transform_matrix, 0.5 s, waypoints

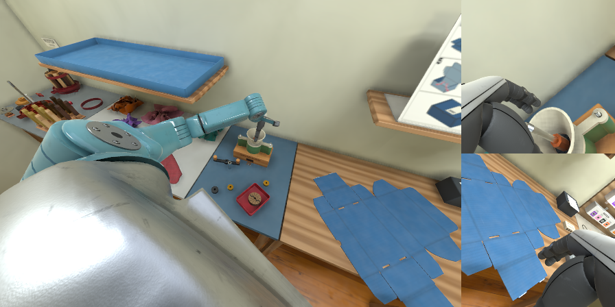R 385 -398 155, 0 0 -100, 100 0 0, 96, tips 15 -12 123, 21 106 124, 4 106 125. L 556 367 206, 0 -1 -100, -89 -45 0, 96, tips 16 9 124, 24 -102 125, 6 -103 125. Base. Head 47 50. Camera 82 56 699, 44 47 -77, 73 -68 0
right matrix: 0.000 1.000 -0.001 0.385 1.000 0.000 -0.001 -0.398 -0.001 -0.001 -1.000 0.155; gripper: 0.096; thumb: 0.015 -0.012 0.123; index: 0.021 0.106 0.124; middle: 0.004 0.106 0.125
left matrix: 0.451 -0.893 0.003 0.556 -0.893 -0.451 -0.008 0.367 0.008 0.001 -1.000 0.206; gripper: 0.096; thumb: 0.016 0.009 0.124; index: 0.024 -0.102 0.125; middle: 0.006 -0.103 0.125
base: 0.000 0.000 0.000
head: 0.819 0.873

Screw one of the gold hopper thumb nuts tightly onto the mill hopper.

left matrix: 0.548 -0.837 0.002 0.519 -0.837 -0.548 -0.002 0.297 0.003 -0.001 -1.000 0.204; gripper: 0.052; thumb: 0.016 -0.014 0.125; index: 0.024 -0.079 0.126; middle: 0.006 -0.079 0.125
head: 0.816 0.872
